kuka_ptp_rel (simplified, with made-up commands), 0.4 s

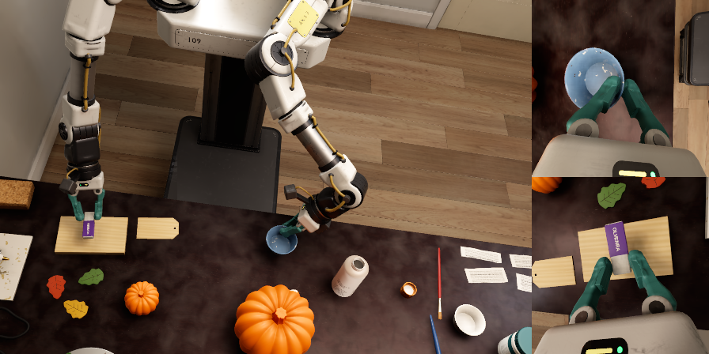R joints 21 60 2 98 119 21 31, 553 -282 67, 59 14 -80, 23 -97 0, 20. L joints -32 93 -62 86 -63 -86 -173, 522 162 57, 15 -55 -82, -91 25 -33, 2. Torso joints 687. Camera 1098 3 1126, -55 8 -83, -7 99 14

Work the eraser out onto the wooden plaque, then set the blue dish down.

R: PTP_REL {A1 -0.17, A2 1.11, A3 -0.27, A4 -0.85, A5 0.48, A6 0.30, A7 -0.39}
R: GRIP(0.0)
L: PTP_REL {A1 0.13, A2 0.24, A3 0.20, A4 -0.29, A5 0.14, A6 0.23, A7 -0.04}
L: GRIP(0.0)
